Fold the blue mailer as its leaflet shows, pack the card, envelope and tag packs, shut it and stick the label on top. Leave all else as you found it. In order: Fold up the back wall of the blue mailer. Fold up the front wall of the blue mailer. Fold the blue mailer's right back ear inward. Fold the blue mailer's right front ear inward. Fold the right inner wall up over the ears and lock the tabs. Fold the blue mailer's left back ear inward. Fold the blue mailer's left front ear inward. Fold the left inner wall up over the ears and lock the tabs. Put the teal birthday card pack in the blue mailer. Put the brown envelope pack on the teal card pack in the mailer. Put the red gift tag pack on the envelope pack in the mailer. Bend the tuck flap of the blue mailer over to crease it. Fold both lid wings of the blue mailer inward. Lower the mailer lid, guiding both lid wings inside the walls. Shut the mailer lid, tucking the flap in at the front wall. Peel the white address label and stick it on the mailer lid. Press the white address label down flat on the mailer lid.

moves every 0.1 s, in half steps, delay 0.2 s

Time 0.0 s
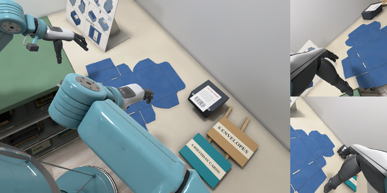C560 R496606300500600500576500565096t515488623i521606624m504606625e527562229 L434620369500600500424500435096t515512623i521394624m504394625e353608341

hold
B496502506
B486507521
B475513538
B469517548
B470516546
B479511532
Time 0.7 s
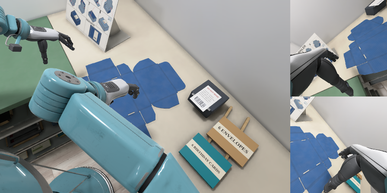C560 R478606306500600500569500572096t515488623i521606624m504606625e516562239 L409620368500600500431500428096t515512623i521394624m504394625e332608333

B491504513
hold
hold
hold
hold
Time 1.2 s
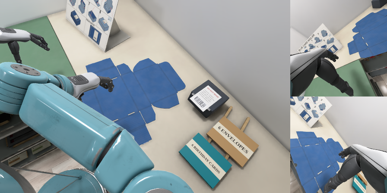C560 R468606308500600500565500576096t515488623i521606624m504606625e509562243 L396620366500600500435500424096t515512623i521394624m504394625e320608327

hold
hold
R512512498507492496500t500503501i500497501m500497500 L526510509504496497500t500497501i500503501m500503500
R524526495513484493500t500508501i500492501m500491500 L555518522505494497500t500492501i500508501m500509500
R540536498513480491500t500512501i500489501m500488500 L582522531507492496500t500488501i500511501m500512500
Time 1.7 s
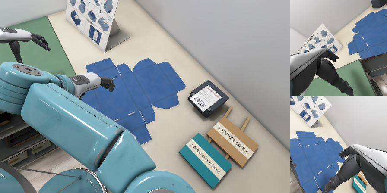C560 R468607308501600502563498577096t515488623i521605624m504606625e510562242 L397621367501600501436501423096t515512623i521395624m504394625e322609327

R554540505512478487500t500511500i500489500m500488500 L595524536509490494500t500489500i500512500m500512500
R563544510507480486500t500508501i500496501m500498500 L600526541511490492500t500489500i500511500m500512500
R568544513505482487500t500501500i500499500m500499500 L604524542511490492500t500488500i500511500m500512500
R572546514504482489500t500505500i500498500m500498500 L607524544511490494500t500486500i500511500m500512500
R572548514502482491500t500517500i500489500m500493500 L607526544511490494500t500488500i500511500m500511500
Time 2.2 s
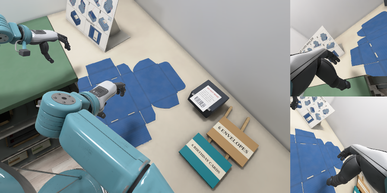C560 R481616310509599511549486586076t515502625i521593626m504594625e516567232 L419626376504600508442509419069t515496624i521412626m504412625e339613332

R572548514502480491500t500500499i500499500m500498500 L606528542511490494500i500504500m500502500
R570552513503480493500t500495500 L604530542511490492500t500501500i500501500m500501500
R568556513505478497500 L602534543511490492500t500498500i500502500m500503500
R562558512508476500500t500496500 L602538543511490492500t500490498i500509498m500506499
R555560509511474504500 L598544540513490491500t500499500i500502500m500502500
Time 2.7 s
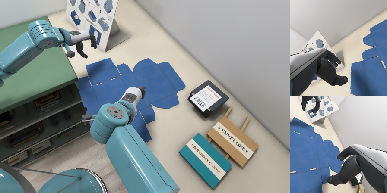C560 R500629314514598515531481593071t515505625i521590626m504591625e521573221 L447633388509598517450519415047t515484625i521422626m504421625e365616333

R546558507513474505500 L591550537513490491500t500494499i500505499m500503499
R533554502514476507500 L578552531509490494500t500504501i500497501m500499501
R520544500514478507500 L560546525507492495500m500499500
R510526500509486506500 L533530514
hold
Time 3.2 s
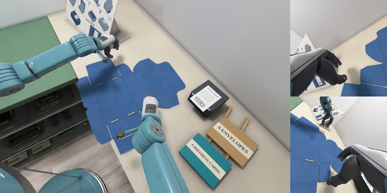C560 R512645316504596529509471595073t515503625i521591626m504591625e522581212 L472646399512596527460529413040t515480624i521426625m504425625e393609328

L500504500502500498500
hold
hold
R500520500 L498526500
R498538500 L496550501
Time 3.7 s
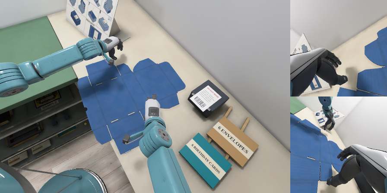C560 R513646316502595531507469595073t515503625i521591626m504591625e522581212 L473647399513595528460531414042t515482625i521425626m504425625e394608327

R496542503 L496552499
R496534503 L495534497500498500500
R494524501500496500500 L489516484500494500500
R496516501500490500500 L480510471500492500500
R507510505500482500500 L471508469500486500500
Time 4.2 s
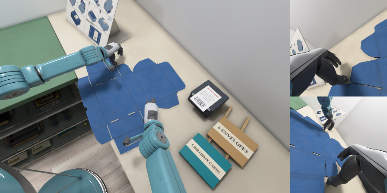C560 R512655317502595531507469595073t515503625i521591626m504591625e520587213 L472656398513595529462531413040t515479624i521425626m504425625e394611325

R518512509500476500500 L466506472498480500500
R529512513500474500500 L464506474498478502500t499505500
R533510514502474498500t495502500 L466506474500480502500t499506500e477524488
R531504510502480498500t493502500 L466506474500480502500
R526498507502488500500 L469504478500480502500t498507501
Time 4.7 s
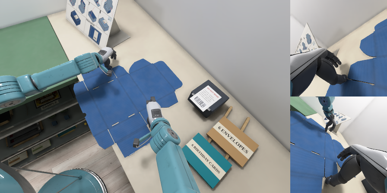C560 R515655319495595530488470594073t520503625i521591626m504591625e519574226 L463657391508595530476531408039t516478624i521425626m504425625e387619321

R519486504502494500500t494500499 L480494492498486500500
R515472503 L493482505t498507501
R511460502t501499500 L499460515
R510458500 L503448514t500498500
R506472501 L502462508
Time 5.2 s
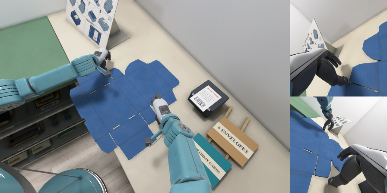C560 R520651320494595530482469593072t512504624i521591626m504591625e517569230 L459654389505595530485531406045t514485625i521425626m504425625e386621320

R502490500t501500500 Lt501496500
Rt501500500
hold
R502502500500502502500t501497500i500503499m500503500 L500500498
R505506497498512513500t500491500i500509499m500508500 L497500484502506500500
R509510492497522527500t500487499i500513499m500513500 L493500467504514497500
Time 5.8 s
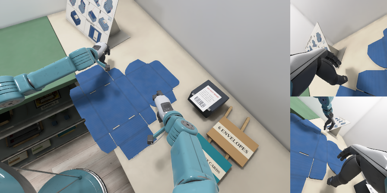C560 R521647320494595530482469593073t515503624i521591626m504591625e518564229 L460648390505595530485531406042t515482625i521425626m504425625e387619322

R510512488497532537500t500488499i500511499m500512500 L491500455505518497500
R510512488498536541500i500506499 L488498451505518495500
R510510490496538544500 L489498445505520495500e447526490
R511506492497540545500 L486498442505522495500
R509504492495540548500 L485496438505524495500
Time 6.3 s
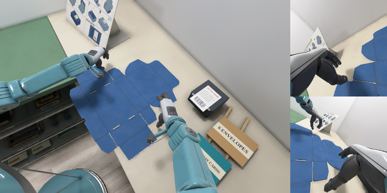C560 R522649318475591532515471595096t515488623i521606624m504606625e519568226 L458647381512594533474535410042t515482625i521425626m504425625e375626319

R509502494495540548500e506514480 L485496436505524495500
R507496496495540546500 L485496434505524495500
R504496497495540546500 L485496436505524495500
R502492500495540548500 L485494436505524495500
R502492500495538548500 L485494436505524495500
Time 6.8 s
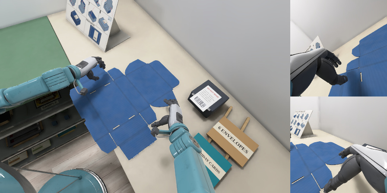C560 R524649317451577542557491582096t515488623i521606624m504606625e520570222 L454646364524591534457541420042t515482625i521425626m504425625e360631315

R502488502495538546500 L487494435505524493500e449500492
R500486502493538546500 L485494436505524493500e450498494
R499484504493538548500 L485496436505524495500e452498493
R499484506495538548500 L485498436505524495500e454498493
R497482505495538548500 L485498436505524495500
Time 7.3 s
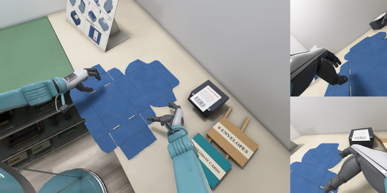C560 R523645317441557557578522559096t515488623i521606624m504606625e521569221 L451644348535588532444547432042t515482625i521425626m504425625e349632312

R497480505495538548500 L485498436505524495500
R495480507493538548500 L487498435505526495500
R496482509493536548500e495478505 L487502437505528493500
R498482509493536548500 L487504437507528493500
R498482509493534548500e477438549 L487506437507526493500
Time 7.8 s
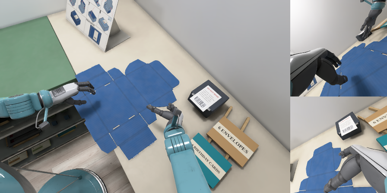C560 R523639320445532577573563526096t515488623i521606624m504606625e521565220 L448643329547584527432554451042t515482625i521425626m504425625e335631310

R501484506495530548500e480448541 L488506441505526495500
R501484504495528548500e489472518 L487510447505524495500
R504496501493528546500e498496502 L491512455505522495500
R505496503492524542500 L494512460505520495500
R504498501494522542500 L495514464503520495500
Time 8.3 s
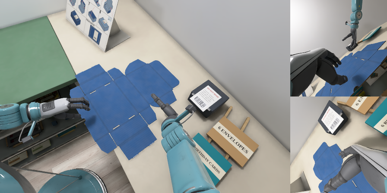C560 R523635322459516590544589505096t515488623i521606624m504606625e519557226 L445645313557580519426560471042t515482625i521425626m504425625e327628308

R508504498494520540500 L495516466503518495500
R511508496493516538500 L496514470504518497500
R507506496495508524500 L498510480502512498500
R502502500 L499504494
R500500500500500502500 L500500500500500500500
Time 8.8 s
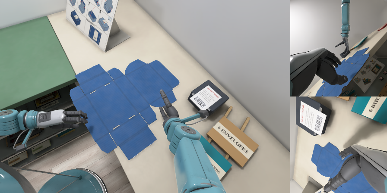C560 R525635322470509595511599494096t515488623i521606624m504606625e518558227 L444649304563577512424564486042t515482625i521425626m504425625e324626307

hold
hold
hold
hold
R499518506500498500500 L509538504
R498536511500496500500 L518570511
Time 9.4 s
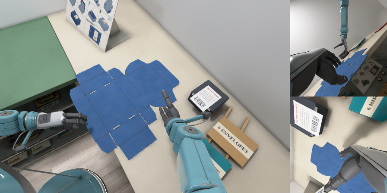C560 R525635322470508595509599494096t515488623i521606624m504606625e518558227 L444649303563577511425564486042t515482625i521425626m504425625e324626307

R496544513500496500500e497544515 L530562518
R496538511500496500500e496540513 L535530524
R499524506 L529496521
L519470515
L512446508e513482544
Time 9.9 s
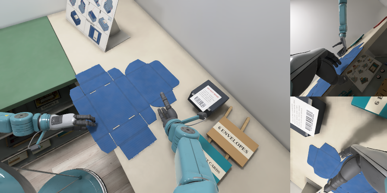C560 R525643324467509594509599494096t515488623i521606624m504606625e517566230 L450660307563577511425564486042t515482625i521425626m504424625e329631304

L509432506t500500499e512476551
L507426507e512474551
R498502502500498500500 L507426505e515476546
R491500516500496500500 L507426505e516478542
R484500530500494500500 L507432505e518478537
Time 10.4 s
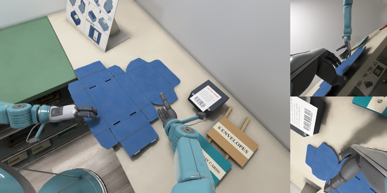C560 R525644324467508594509599494096t515488623i521606624m504606625e517567230 L453646310563577512425564486042t515482624i521425626m504424625e333626315

R479500539500492500500 L503456504e513486524
R478502541500492500500 L500488502e504496507
R477500539500492500500 L498524498t499499500e493508487
R479500537500494500500 L495550497e486516472
R486500523500496500500 L495562495e483520465
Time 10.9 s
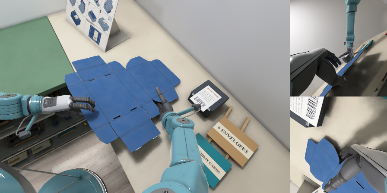C560 R520644332461508592510599495096t515488623i521606624m504606625e513569238 L454633310563577511424564486042t515482624i521425626m504424625e336622322

L495564495t500499501e485520464
L493564495e486520462
L491564494e488520460
L488562492e487520456
L488558490e489518455
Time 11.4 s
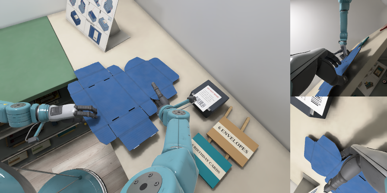C560 R517644337458509590510599495096t515488623i521606624m504606625e510570242 L453648309563577511425564486042t514482625i521425626m504424625e333627314

L493536493e494512471
Le498504490
Lt501501499
hold
L500500500
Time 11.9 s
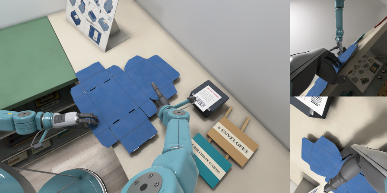C560 R517644337458508591510599495096t515488623i521606624m504606625e510570242 L451659308563577511425564486042t515481624i521425626m504424625e330631305

hold
Lt500502501i500497500
Lt499514501i500483498m500491500
Lt500533497i500466493m500474498
Lt500545487i500458487m500457490
Lt500539483i500465485m500460487
Lt499522486i500478488m500476489
